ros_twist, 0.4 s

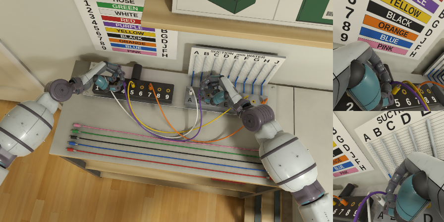R 950 -58 78, -1 85 -53, 100 2 0, 0, tips 24 49 134, 29 66 136, 9 56 78. L 944 249 73, 2 -84 -55, -100 -2 0, 0, tips 22 -47 134, 28 -65 135, 9 -54 86. Base. Camera 478 -9 1094, 34 6 -94, 16 -99 -1

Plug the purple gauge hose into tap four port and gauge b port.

right_twist: {linear: {x: 0.000, y: 0.000, z: 0.000}, angular: {x: 0.00, y: 0.00, z: 0.00}}
right_gripper: {position: 0.000}
right_thumb: {thumb_x: 0.000, thumb_y: 0.000, thumb_z: 0.000}
right_index: {index_x: 0.000, index_y: 0.000, index_z: 0.000}
right_middle: {middle_x: 0.000, middle_y: 0.000, middle_z: 0.000}
left_twist: {linear: {x: 0.001, y: -0.001, z: -0.006}, angular: {x: 0.00, y: 0.00, z: 0.00}}
left_gripper: {position: 0.000}
left_thumb: {thumb_x: 0.000, thumb_y: 0.000, thumb_z: 0.000}
left_index: {index_x: 0.000, index_y: 0.000, index_z: 0.000}
left_middle: {middle_x: 0.000, middle_y: 0.000, middle_z: 0.000}
cmd_vel: {linear: {x: 0.000, y: 0.000}, angular: {z: 0.000}}
